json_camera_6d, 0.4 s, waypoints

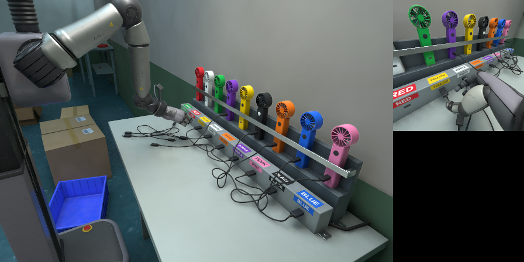R -44 -43 992, 38 34 86, 85 25 -47, 15, tips 12 20 104, 13 58 105, 6 36 62, -8 34 55. Base. Camera 1269, 1 -90 -43
{"arm": {"position": [-0.044, -0.043, 0.992], "rotation": [0.372, -0.908, 0.192, 0.849, 0.249, -0.466], "gripper": 0.015, "thumb": [0.012, 0.020, 0.104], "index": [0.013, 0.058, 0.105], "middle": [0.006, 0.036, 0.062], "ring": [-0.008, 0.034, 0.055]}, "base": [0.000, 0.000, 0.000]}

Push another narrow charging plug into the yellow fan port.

{"arm": {"position": [-0.074, -0.043, 0.970], "rotation": [0.013, -0.956, 0.292, 1.000, 0.017, 0.011], "gripper": 0.015, "thumb": [0.013, 0.020, 0.104], "index": [0.013, 0.058, 0.105], "middle": [0.006, 0.036, 0.062], "ring": [-0.008, 0.034, 0.055]}, "base": [0.000, 0.000, 0.000]}
